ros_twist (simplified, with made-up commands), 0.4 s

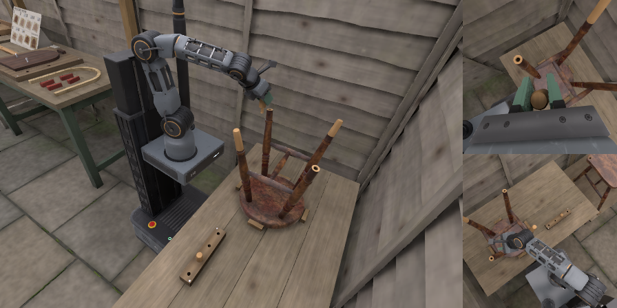R 365 193 499, 35 57 -74, 92 -33 19, 26. Base. Camera 735 -606 944, -41 64 -65, 81 58 6

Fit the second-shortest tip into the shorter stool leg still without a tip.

twist: {linear: {x: -0.067, y: 0.143, z: -0.028}, angular: {x: 0.00, y: 0.02, z: 0.07}}
gripper: {position: 0.000}
cmd_vel: {linear: {x: 0.000, y: 0.000}, angular: {z: 0.000}}
